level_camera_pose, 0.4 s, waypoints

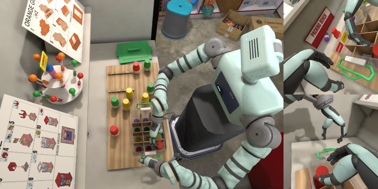R 106 951 202, 38 85 -36, -67 -1 -74, 38, tips 13 13 105, 18 63 105, 3 63 106. L 51 946 91, 0 100 0, 92 0 -39, 47, tips 13 -10 105, 17 -69 105, 4 -69 105. Base. Camera 1109, 1 90 44, 100 -1 0
R526738301538585464433499426038t500500500i500500500m500500500 L513737273500600500592500461047t500500500i500500500m500500500 B500500500

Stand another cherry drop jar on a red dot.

R520725317527593473428501431040i500502500m500502500 L503737282492599489589502454047
